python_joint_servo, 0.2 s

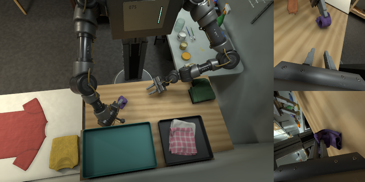R joints 70 15 -133 53 -51 69 -103, 406 -176 856, -71 51 -49, 40 -29 -87, 8. L joints 60 34 -115 113 -9 -20 -120, 360 34 872, 9 -71 -70, -98 -20 7, 31. Torso joints 865. Base. Camera 734 -165 1831, -37 11 -92, 16 99 5
right.servo_j([1.226, 0.266, -2.314, 0.928, -0.894, 1.208, -1.792])
right.gripper.move(0.008)
left.servo_j([1.042, 0.598, -2.014, 1.968, -0.152, -0.350, -2.089])
left.gripper.move(0.031)
torso.move(0.865)
base.move(0.000, 0.000, 0.000)

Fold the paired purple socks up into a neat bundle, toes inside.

right.servo_j([1.206, 0.214, -2.413, 0.810, -0.844, 1.352, -1.806])
right.gripper.move(0.007)
